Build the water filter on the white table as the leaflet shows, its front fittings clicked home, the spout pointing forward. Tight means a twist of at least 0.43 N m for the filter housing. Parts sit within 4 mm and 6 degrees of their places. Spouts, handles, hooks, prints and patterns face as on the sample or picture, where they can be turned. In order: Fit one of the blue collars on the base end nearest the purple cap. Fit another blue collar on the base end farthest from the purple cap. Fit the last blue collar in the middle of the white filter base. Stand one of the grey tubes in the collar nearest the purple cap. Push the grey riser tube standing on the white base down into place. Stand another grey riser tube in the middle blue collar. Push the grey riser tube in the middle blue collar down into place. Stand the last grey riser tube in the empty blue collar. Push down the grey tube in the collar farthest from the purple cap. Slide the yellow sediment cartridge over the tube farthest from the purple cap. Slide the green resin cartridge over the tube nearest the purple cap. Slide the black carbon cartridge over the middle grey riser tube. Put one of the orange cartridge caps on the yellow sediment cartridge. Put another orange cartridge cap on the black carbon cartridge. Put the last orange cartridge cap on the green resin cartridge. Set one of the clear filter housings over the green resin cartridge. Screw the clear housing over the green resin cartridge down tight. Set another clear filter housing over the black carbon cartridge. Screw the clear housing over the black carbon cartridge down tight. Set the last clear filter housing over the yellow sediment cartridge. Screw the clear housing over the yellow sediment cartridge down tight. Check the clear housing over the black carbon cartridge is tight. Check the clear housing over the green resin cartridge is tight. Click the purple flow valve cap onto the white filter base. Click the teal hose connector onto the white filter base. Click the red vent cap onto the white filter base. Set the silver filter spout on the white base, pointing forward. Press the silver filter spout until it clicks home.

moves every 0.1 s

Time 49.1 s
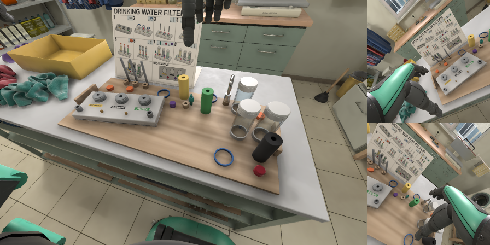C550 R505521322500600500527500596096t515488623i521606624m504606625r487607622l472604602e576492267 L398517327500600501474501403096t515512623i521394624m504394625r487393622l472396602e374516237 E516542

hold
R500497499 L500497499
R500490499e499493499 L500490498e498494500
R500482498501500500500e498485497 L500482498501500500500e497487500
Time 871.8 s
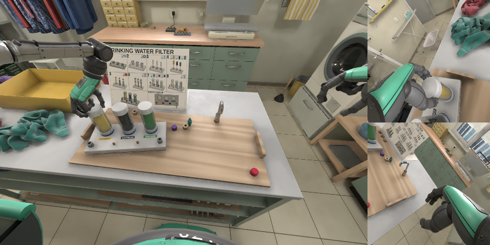C547 R607568326500600500461500592044t515517624i524576625m507576626r490540566l479539560e628533223 L410591352500600501571500570051t515487624i524421625m506421625r491460564l479460558e400522294 E507545

Lt501477496i499512498m500512497r500500497
Lr500500497l501500497
hold
Lr499500497l500500498
Ll500500498
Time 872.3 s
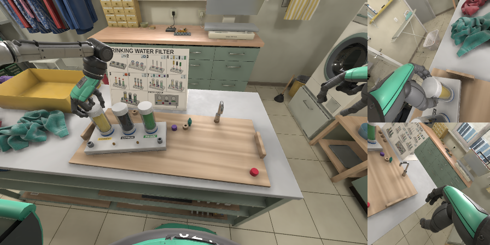C547 R607568326500600500461500592044t515517624i524576625m507576626r490540566l479539560e628533223 L410591352500600501571500570050t515487624i524421625m506421625r490460560l479460555e400522294 E507545

Lt501483498i499509499m500509498r500500498
Lt500494500i500503500m500503500r500500501l501500500
Lt500501500i500499500m500499500l501500501
Lt500501500i500499500m500499500r500500502
Lt500501500i500498500m500498500l500500501
Lt500502500i500498500m500498500
Lt500505500i500494500m500494500r500500501l500500501
Lr500500502l500500502
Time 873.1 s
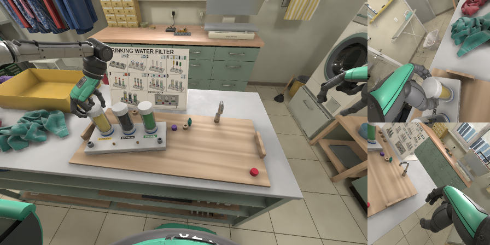C547 R607568326500600500461500592044t515517624i524576625m507576626r490540566l479539560e628533223 L410591352500600501571500570061t515492625i524416625m506416626r491460561l479460556e400522294 E507545

Lt500502500r500499503l500501502
Lm500499500r500499503l500501502
Li499500500r500500502l500500502
Lr499500502l500500502
Lt500498500i500503500m500503500
Lt500495500i500505500m500505500
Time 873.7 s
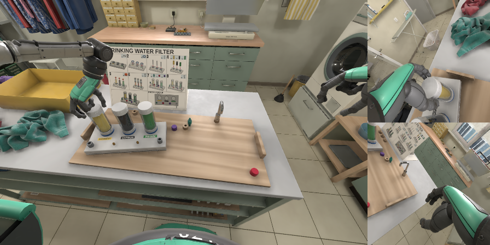C547 R607568326500600500461500592044t515517624i524576625m507576626r490540566l479539560e628533223 L410591352500600501571500570063t515492625i524414625m506414625r490460565l478461559e400522294 E507545

Li500505500m500505500r500500501
Lt500496500i500505500m500505500
Lt500496500i500505500m500505500
Lt500501500i500505500m500505500
Lt500496500i500502500m500502499
Lt501487499i499505500m500505499r500500498l501499498
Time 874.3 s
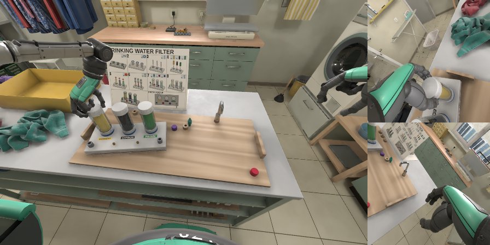C547 R607568326500600500461500592044t515517624i524576625m507576626r490540566l479539560e628533223 L410591352500600501571500570054t515489625i524421625m506421626r490460566l478461559e400522294 E507545

Lt501478497i499508499m500508498r500500497
Lt501477497i499510499m500510498l501500497
Lt501477496i499512498m500512497r500500497l501500497
Lr500500497
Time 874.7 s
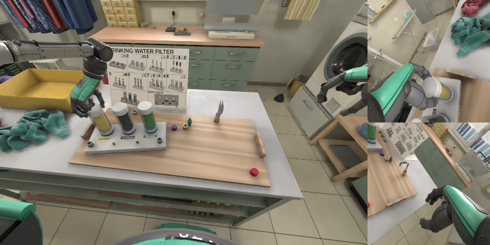C547 R607568326500600500461500592044t515517624i524576625m507576626r490540566l479539560e627533223 L410591352500600501571500570051t515486625i524421626m506421625r490460563l479461556e400522294 E507545

Ll500500498
Lr500500497l500500498
hold
Lt501483497i499509499m500509498
Lt500494500i500503500m500503500r500500501
Lt500501500i500499500m500499500l500500501
Lt500501500
Lt500501500i500498500m500498500
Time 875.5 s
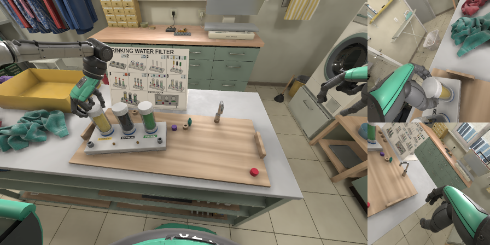C547 R607568326500600500461500592044t515517624i524576625m507576626r490540566l479539560e628533223 L410591352500600501571500570055t515489625i524419625m506419625r490460560l478460554e400522294 E507545

Lt500502500i500498500m500498500
Lt500505500i500494500m500494500r500500501l500500501
Lr500500502l500500502
Lt500502500
Lr500500502
Lr500500502l500500502
Lr500500502
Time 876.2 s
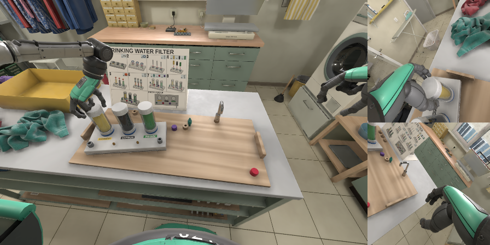C547 R607568326500600500461500592044t515517624i524576625m507576626r490540566l479539560e628533223 L410591352500600501571500570064t515493625i524414625m506414625r490460564l478461557e400522294 E507545

Lt500498500i500503500m500503500r500500503l501500503
Lt500496500i500505500m500505500
Lt500496500m500505500
Lt500496500i500505500m500505500
Lt500496500i500505500m500505500
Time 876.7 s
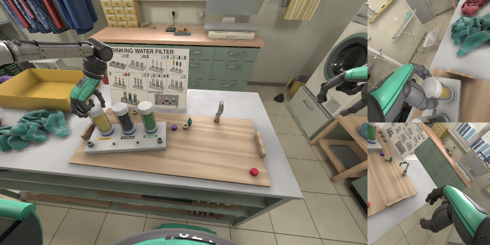C547 R607568326500600500461500592044t515517624i524576625m507576626r490540566l479539560e628533223 L410591352500600501571500570054t515489625i524420626m506420626r490460566l479461560e400522294 E507545

Lt500496500i500505500m500505500
Lt500497500i499502500m500502500
Lt501488499i499505500m500505499r500499498l500500498
Lt501480497i499509498m500509497r500500497
Lt501478496i499510498m500510497l500500497
Lt501477496i499512498m500512497r500500497
Lr500500497l501499498
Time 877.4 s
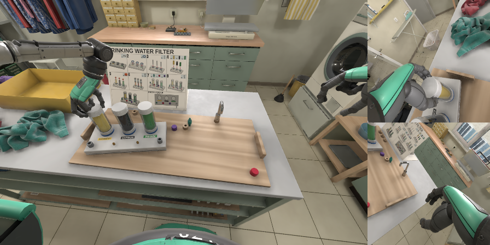C547 R607568326500600500461500592044t515517624i524576625m507576626r490540566l479539560e628533223 L410591352500600501571500570050t515487624i524421625m506421625r490460563l479460557e400522294 E507545

Lr500500497l501499498
Lr500500497l501499498
hold
Lt501483498i499509499m500509498l500500499
Lt500494500i500503500m500503500r500500501
Lt500501500i500499500m500499500l500500501
Lt500501500i500499500m500499500
Lt500501500i500498500m500498500
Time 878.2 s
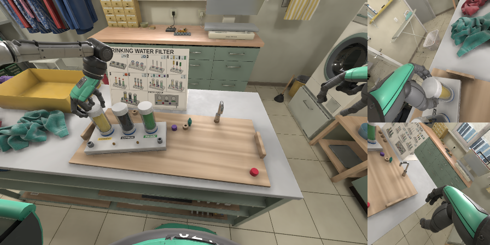C547 R607568326500600500461500592044t515517624i524576625m507576626r490540566l479539560e628533223 L410591352500600501571500570055t515489625i525419625m506419625r491460561l479459555e400522294 E507545

Lt500502500i500498500m500498500
Lt500505500i500494500m500494500r500500501l500500501
Lr500500502l500501502
Lt500502500i499496500r499499503l500502503
Lr499499503
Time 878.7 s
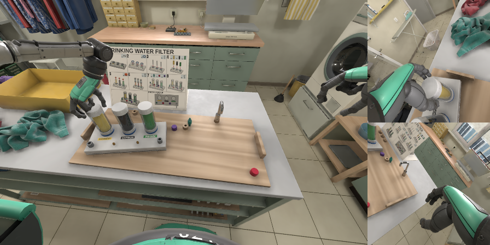C547 R607568326500600500461500592044t515517624i524576625m507576626r490540566l479539560e628533223 L410591352500600501571500570064t515493625i524414625m506414625r490460563l479461557e400522294 E507545

Lr500500502l500500502
Lr500500502l500500502
Lt500497500i500503500m500503500
Lt500495500i500505500m500505500
Li500505500m500505500r500500501
Lt500496500i500505500m500505500
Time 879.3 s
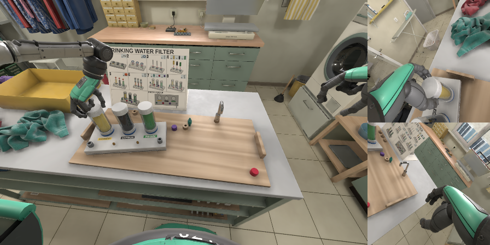C547 R607568326500600500461500592044t515517624i524576625m507576626r490540566l479539560e628533223 L410591352500600501571500570056t515489625i524418625m506418625r490459566l478461560e400522294 E507545

Lt500496500i500505500m500505500
Lt500501500i500505500m500505500
Lt500497500i500502500m500502500
Lt501487499i499505500m500505499r500500498l501499498
Lt501478497i499508499m500508498r500500497
Lt501477496i499510498m500509497l501500497
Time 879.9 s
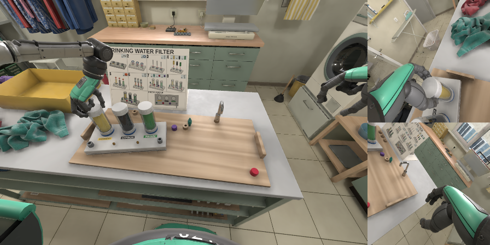C547 R607568326500600500461500592044t515517624i524576625m507576626r490540566l479539560e628533223 L410591352500600501571500570051t515487625i524421626m506421626r490459564l479460558e400522294 E507545

Lt501477496i499512498m500512497r500500497l501500497
Lr500500497
Ll500500498
Lr500500497l500500498
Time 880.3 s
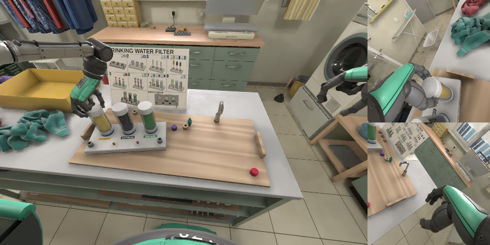C547 R607568326500600500461500592044t515517624i524576625m507576626r490540566l479539560e628533223 L410591352500600501571500570050t515486624i524421625m506421625r490460561l479460555e400522294 E507545

hold
Lt501483498i499509499m500509498
Lt500494500i500503500m500503500r500500501
Lt500501500i500499500m500499500l500500501
Lt500501500i500499500m500499500
Lt500501500i500498500m500498500
Lt500502500i500498500m500498500
Lt500505500i500494500m500494500r500500501l500500501
Lr500500502l500500502
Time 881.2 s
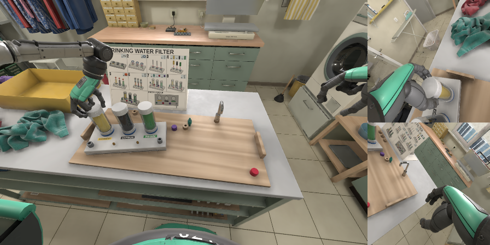C547 R607568326500600500461500592044t515517624i524576625m507576626r490540566l479539560e628533223 L410591352500600501571500570058t515491625i524417625m506417626r490460561l478460555e400522294 E507545

Lt500502500l501501503
Lr500500502
Lr500500502l500500502
Lr500500502l500500502
Lt500498500i500503500m500503500r500500503
Lt500496500i500505500m500505500
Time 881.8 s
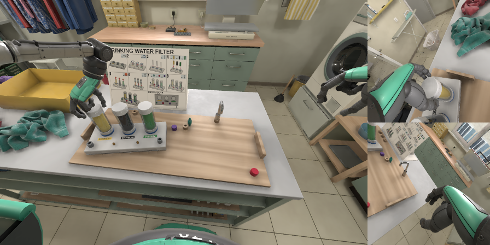C547 R607568326500600500461500592044t515517624i524576625m507576626r490540566l479539560e628533223 L410591352500600501571500570064t515492625i524414625m506414626r490460565l479461559e400522294 E507545

Li500505500m500505500
Lt500496500i500505500m500505500
Lt500496500i500505500m500505500
Lt500496500i500505500m500505500
Lt500498500i499501500m500502499
Lt501489499i499505500m500505499r500500498l500499499
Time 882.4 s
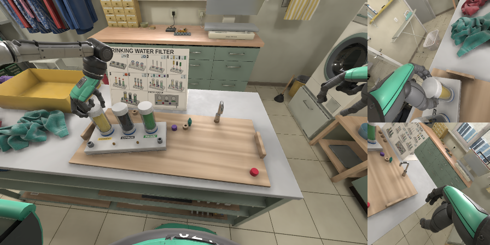C547 R607568326500600500461500592044t515517624i524576625m507576626r490540566l479539560e628533223 L410591352500600501571500570053t515489625i524421625m506421626r490460566l479461559e400522294 E507545

Lt501480497i499508499m500509497r500500497l501500497
Lt501478496i499510498m500510497
Lt501477496i499512498m500512497r500500497l501500497
Li499513498r500500497l501500497
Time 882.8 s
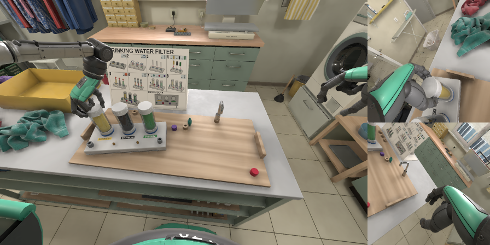C547 R607568326500600500461500592044t515517624i524576625m507576626r490540566l479539560e628533223 L410591352500600501571500570050t515487624i524421625m506421625r491460562l479461556e400522294 E507545

Lm500512497
Lr499500497l500500498
hold
Lt501483498i499509499m500509498r500500498l500500499
Lt500494500i500503500m500503500r500500501l501500500
Lt500501500i500499500m500499500l501500501
Lt500501500i500499500m500499500
Lt500501500i500498500m500498500r500500501
